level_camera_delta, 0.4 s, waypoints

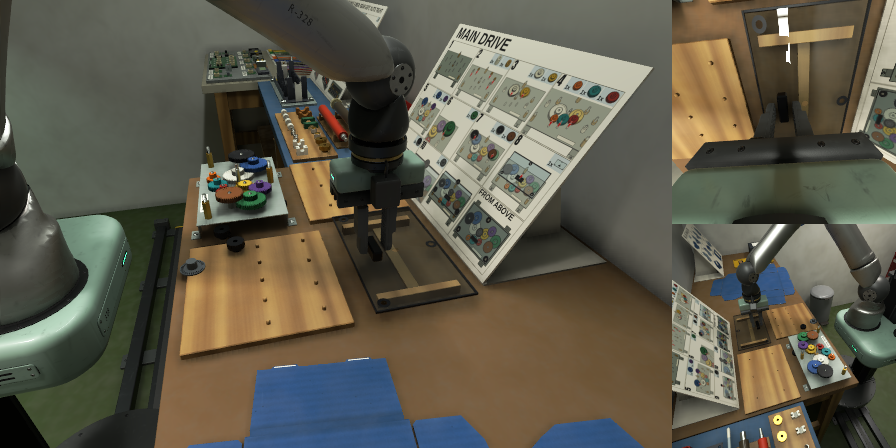R 47 325 478, 0 100 0, 97 0 24, 24. Base. Camera 362, -1 53 85, 100 2 0

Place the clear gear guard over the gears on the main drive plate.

R500504500500500500484 B500500500
